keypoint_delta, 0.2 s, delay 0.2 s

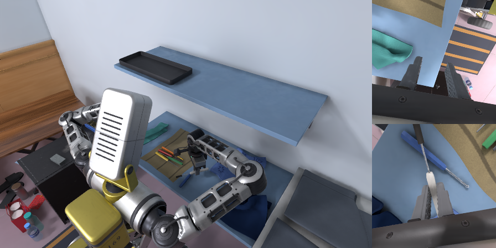R 27 823 672, 0 100 0, -29 0 96, 12. L -303 763 840, 0 100 0, -62 0 -78, 41. Base. Camera 873, -2 63 78, 100 3 0

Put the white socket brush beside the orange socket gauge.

R473497531489501510507501489 L500500500 B500500500
